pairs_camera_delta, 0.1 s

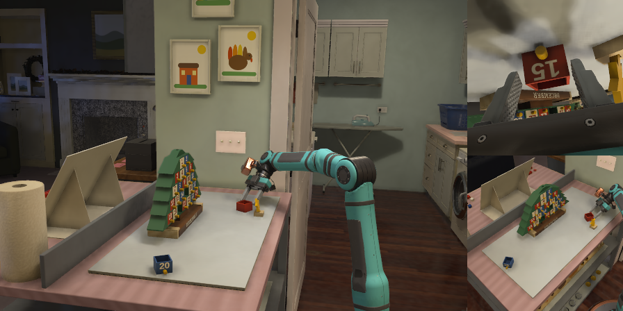R 68 205 2043, -48 79 -39, 75 14 -65, 59. Base. Camera 638, 2 -98 -19

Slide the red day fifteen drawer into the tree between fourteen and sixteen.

position x=-4 y=+7 z=-3 rotation rx=+0.0 ry=-0.1 rz=+0.0 | base forward=+0 left=+0 turn_left=+0.0
